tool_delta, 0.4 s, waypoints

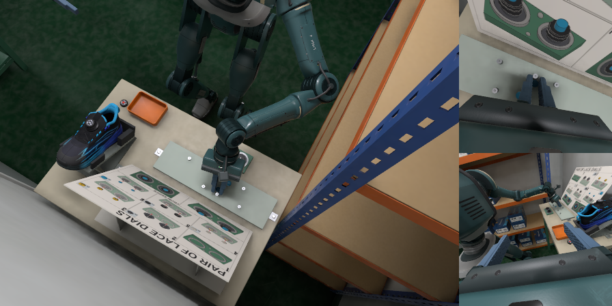R -386 768 748, 81 22 -54, -55 -2 -83, 110. L -19 988 246, -16 86 -49, -94 1 33, 13. Base. Camera 1015, 1 94 34, 100 -1 0

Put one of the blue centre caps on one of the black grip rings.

L502505462500500500494 B500500500
